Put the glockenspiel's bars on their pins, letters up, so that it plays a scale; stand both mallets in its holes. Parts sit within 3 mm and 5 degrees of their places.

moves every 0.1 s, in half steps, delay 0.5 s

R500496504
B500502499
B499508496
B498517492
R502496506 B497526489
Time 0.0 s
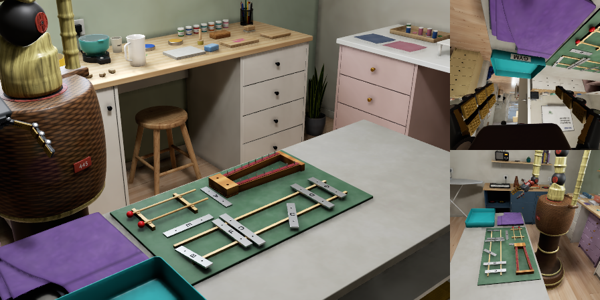C525 R394628508565558450559504581132e353486560

B496534485
B495542481
B495549478
B494554476
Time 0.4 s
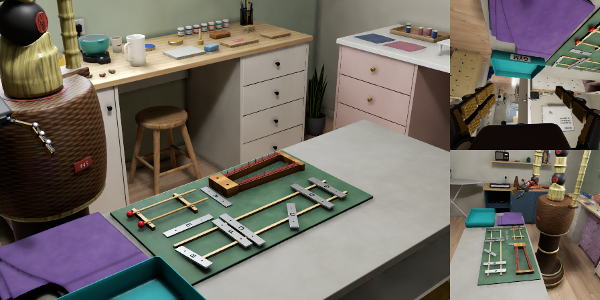C525 R394629510564558449560504580132e354485563

B494559474
B494563472
B494565471
B493566470
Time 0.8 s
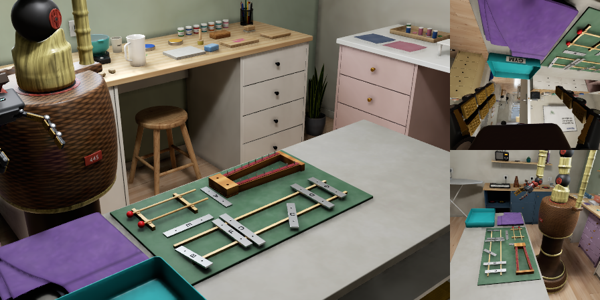C525 R397628521562558447563504578132e358485573

B493566470
B493565471
B494562473
B494559474
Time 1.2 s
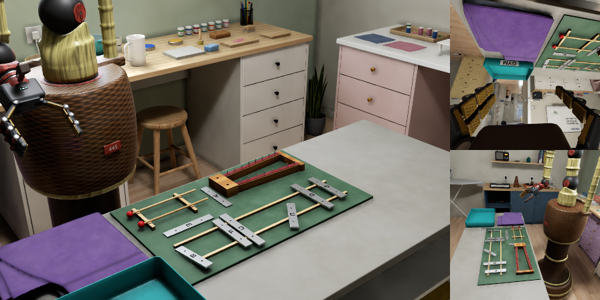C525 R403628542557558442569504572132e370486598

B494554476
B495547478
B496540482
B496533485
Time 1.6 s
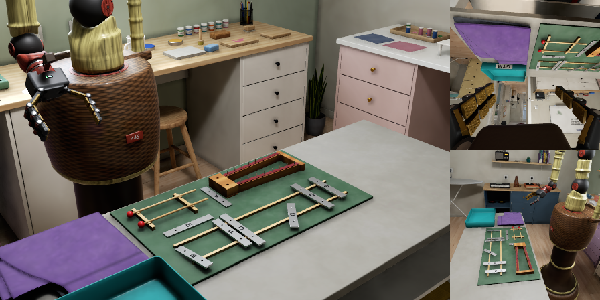C525 R410628561552558437575504566132e381486620

B497525489
B498515493
B499507497
hold
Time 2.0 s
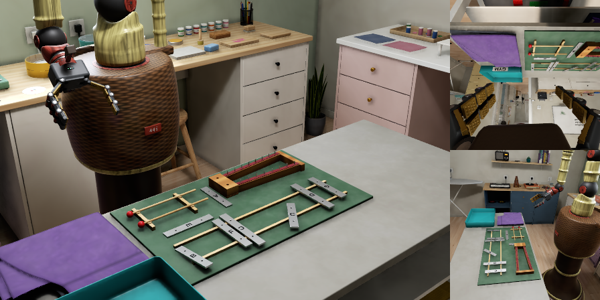C525 R417628575548558434579504561132e392486636

hold
hold
hold
hold
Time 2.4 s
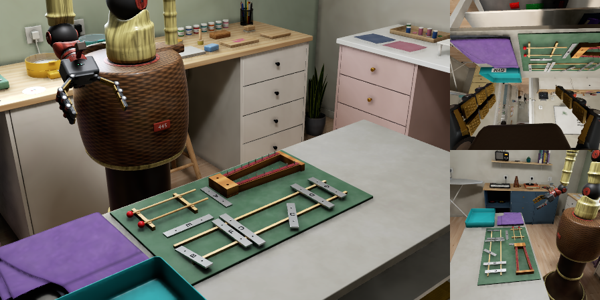C525 R420628581547558433580504560132e396486641

R518492501500494500460
R536486495500484500460
R569476485500468500460
R596470481502452502500
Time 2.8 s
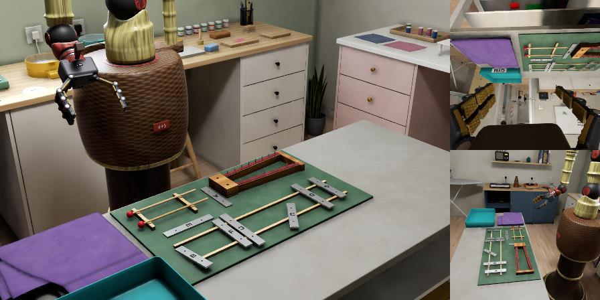C525 R419628580547558433580504560132e396486641

R610466478502438504460
R608466479504434506460
R599468483503432508460
R593468486503432512460
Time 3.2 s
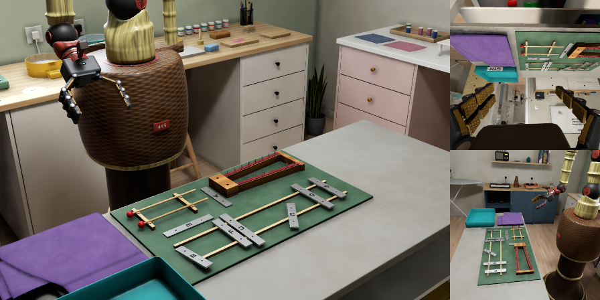C525 R424627579551558437576504565132e397485641

R587470486503432516460
R585470486503434520460
R583472486500436522460
R581472488498438526465
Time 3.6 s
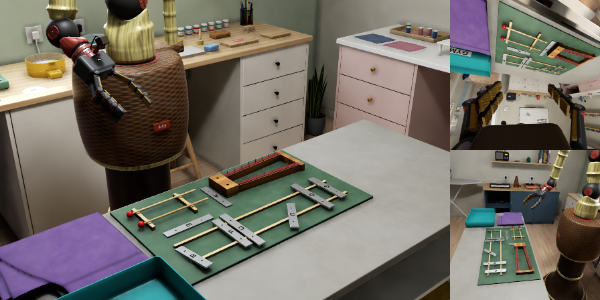C525 R447621574571562468538504592097e408481635

R577474487494440528500
R577472485492442532500
R575474485488444533500
R577474483484444533500
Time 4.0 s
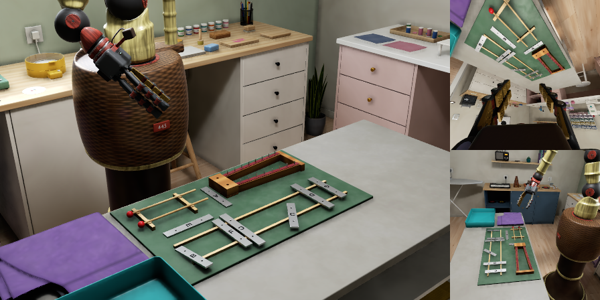C525 R464616571569572502492504600060e420480629

R577474483478446535500
R577474483474448534500
R577472483470450532500
R579472483466452532500
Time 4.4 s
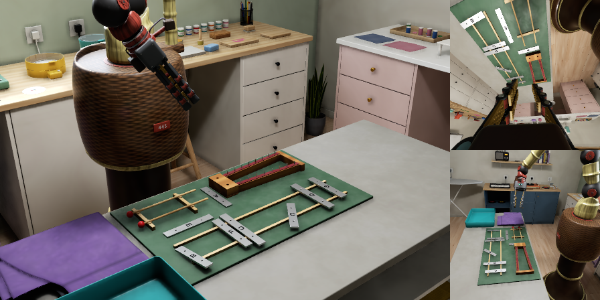C525 R478612567550584522457502590034e430480627

R582470480460454529500
R586468478456456527500
R590468476454456523500
R594468474451458519500
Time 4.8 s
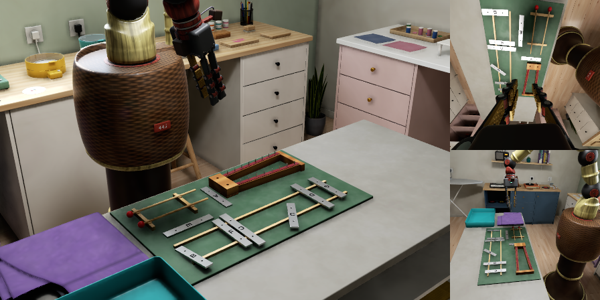C525 R495607563516597519423500564034e448480629

R600466471449458512500
R604464469447460508500
R602464471454466505500
R590468474462474501500
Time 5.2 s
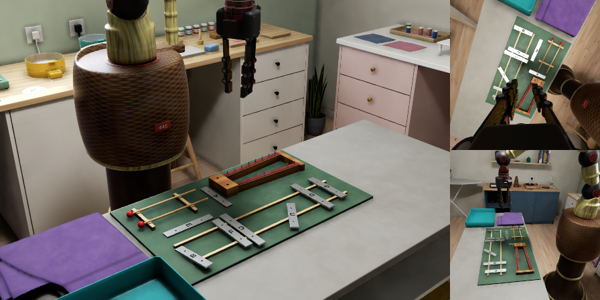C525 R510602559496600496409498541034e457480635

R564476480474482498500
R537486489484488497500
R510494495
R500494498
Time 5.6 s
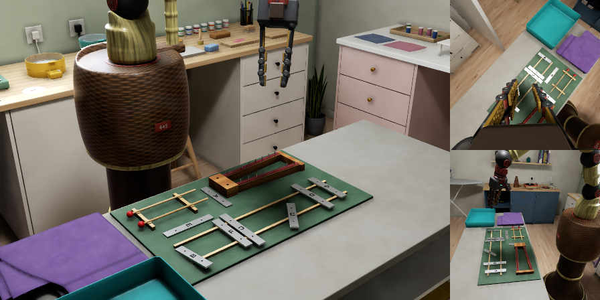C525 R531596553493592461401498514034e467480642

hold
hold
hold
hold
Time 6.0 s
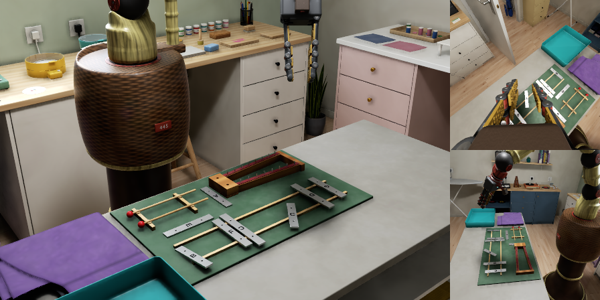C525 R544592550498584446400500502034e472482645

hold
R492496501
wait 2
R496496500
R496496500
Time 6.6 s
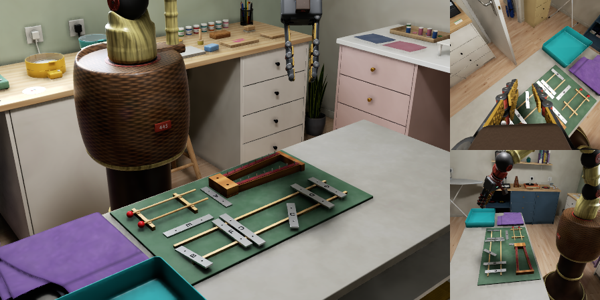C525 R544592549499584446400500502034e472482645

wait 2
R496502502
R496510502e511520493
R496520502e511530493
R496528500e509540493
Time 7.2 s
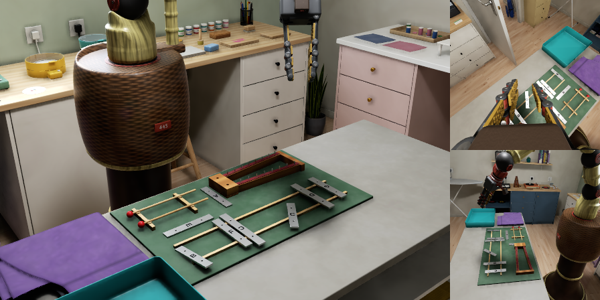C525 R544591549499584446400500502034e472482645

R496534500e511544493
R496542500e511548491
R496544502e513548491
R496540502e511546493
R498532502e508544495
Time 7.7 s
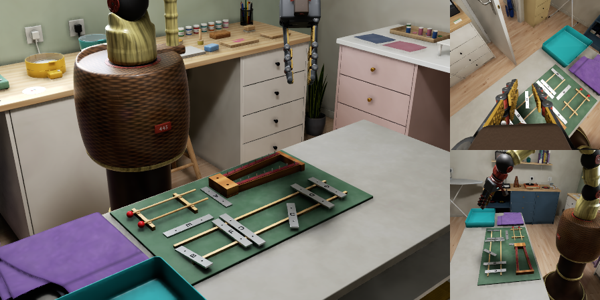C525 R544595550499584446400500502034e472486645

R498532502e508544495
R498532500e509544493
R496534500e509544493
R496532500e509544493
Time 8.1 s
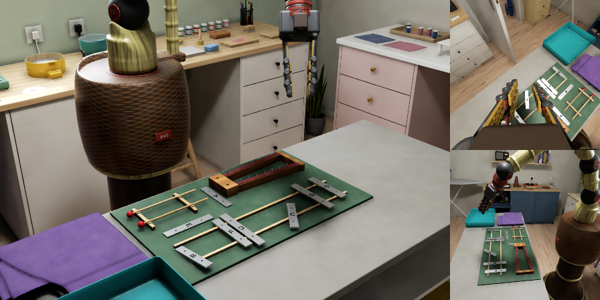C525 R544603549499584446400500502034e473492645

R496534502e508544495
R496532502e508544495
R496532502e508544495
R498530500e508544495
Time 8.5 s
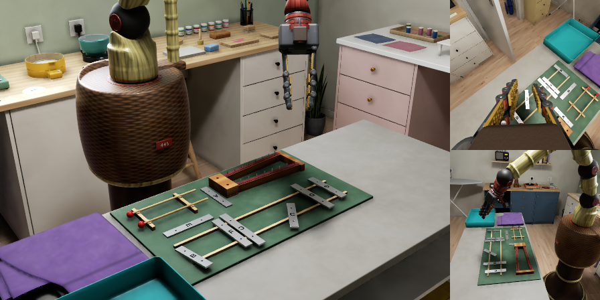C525 R544610550499584446400500502034e473499645

R498534500e509544493
R496534500e509544493
R496536500e509544493
R496532502e508544495
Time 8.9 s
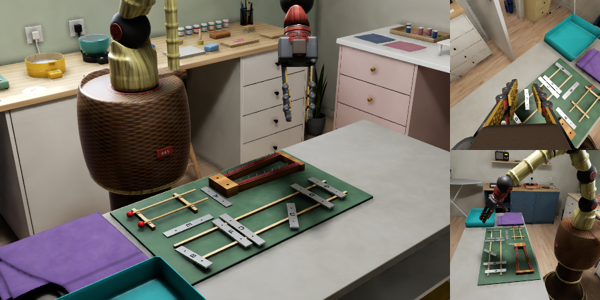C525 R544618550499584446400500502034e473508645

R498530502e508544495
R498532502e508544495
R496534500e509544493
R496534500e509544493
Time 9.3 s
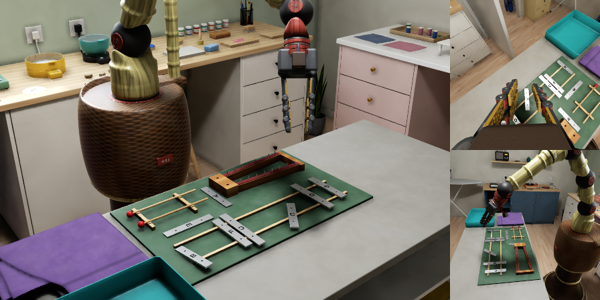C525 R544626549499584446400500502034e473516645

R496532500e508544495
R498532502e508544495
R498534502e508544495
R498532500e508544495
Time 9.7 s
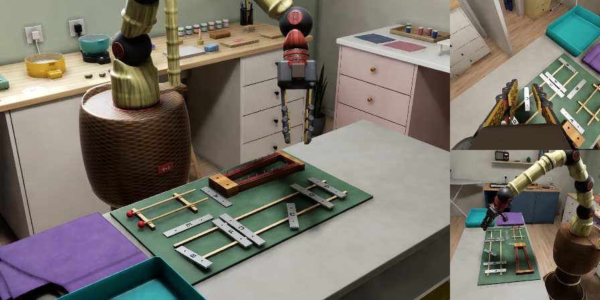C525 R544633550499584446400500502034e473523645

R496534500e508544495
R496534500e508544495
R496536502e508544495
R498534502e508544495
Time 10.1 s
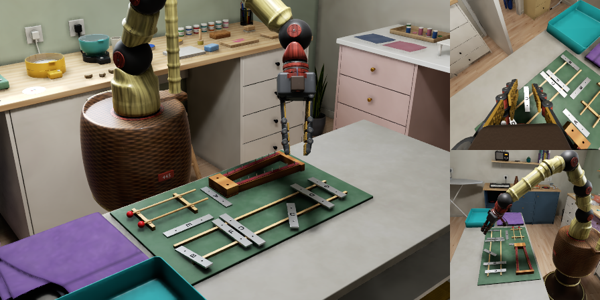C525 R544639549499584446400500502034e473529645

R498534502e508544495
R498532500e508544495
R496532500e506542494
R496532500e508542495
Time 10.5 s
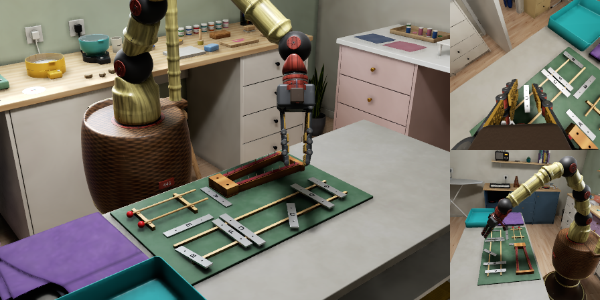C525 R544647549499584446400500502034e473536645

R496530500e506540494
R498530500e508540495
R498528500e508540495
R498530502e508540495
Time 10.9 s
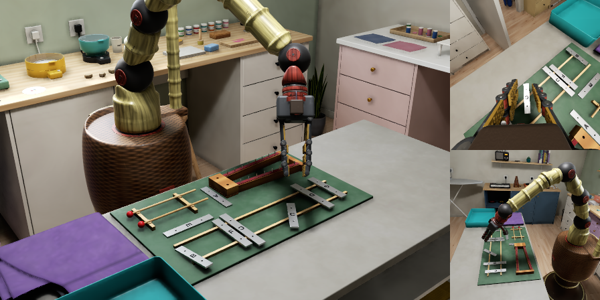C525 R544655550499584446400500502034e473546645

R496530502e508540495
R496530502e508540495
R498528500e506540494
R498524500e506538496
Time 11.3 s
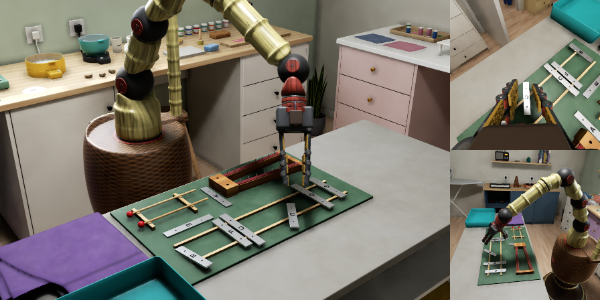C525 R544662549499584446400500502034e473552644

R498514500e504534498
hold
R496498502
hold
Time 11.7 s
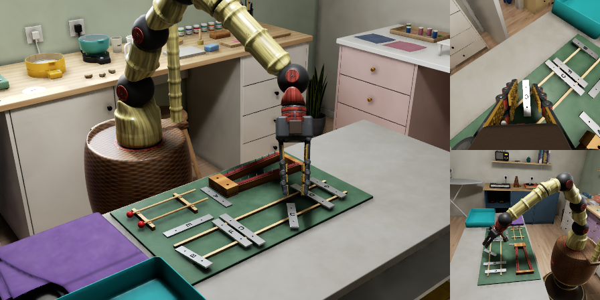C525 R544669550499584446400500502034e473559645

hold
hold
R498498500
hold
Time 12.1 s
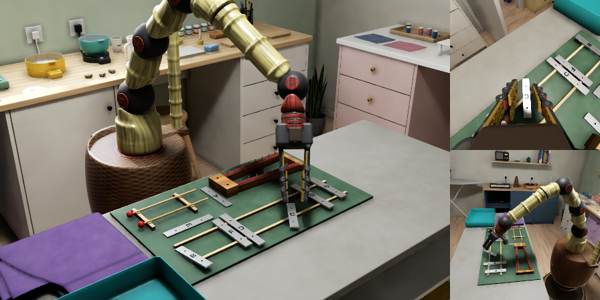C525 R544672549499584446400500502034e472563645

R496496502500496502500
R496498504501486508500
R496500504507466521500
R496502504512448533496
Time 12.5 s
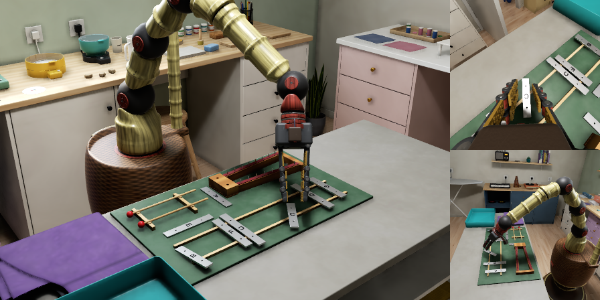C525 R544672550499584446400500502034e472562645

R496502502515436537500
R498502502515432537500
R498500500516430535500
R498500502516428535500
R498502502516426533500
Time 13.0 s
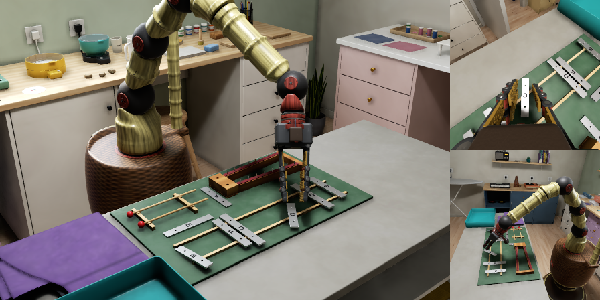C525 R543672550499585448401491487034e472562644

R496500502514426531500
R496500502514426529500
R496500502514426527500
R500500500514424525500
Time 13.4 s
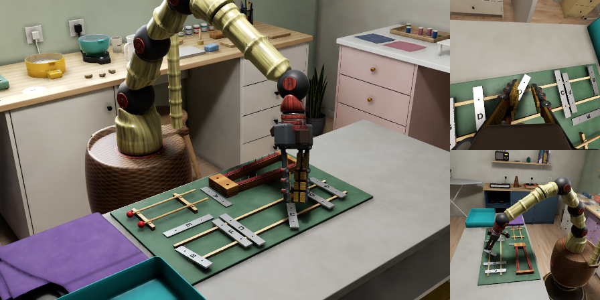C525 R543673550499590457423472442030e473563641

R498502502516424523500
R498500502515422521500
R496500502515422519500
R496500502515422517500
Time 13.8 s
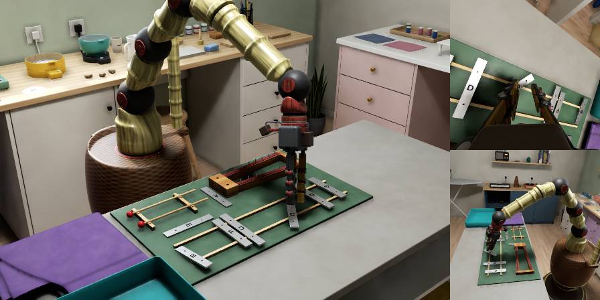C525 R543674551499594465462467413030e473564639

R498500502515422515500
R498500502515422513500
R498500502515420511500
R498500502513420509500
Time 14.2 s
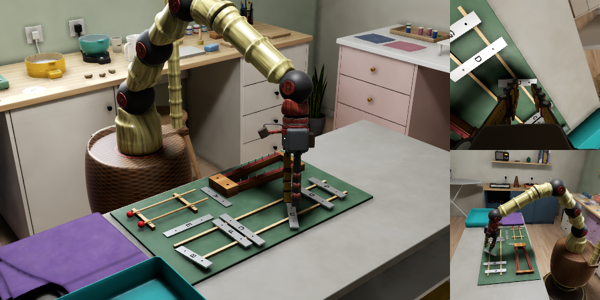C525 R543675551499597476523477406030e474567635

R496502502514422507500
R496502502514424505500
R496500500514430503500
R498504502510444501500
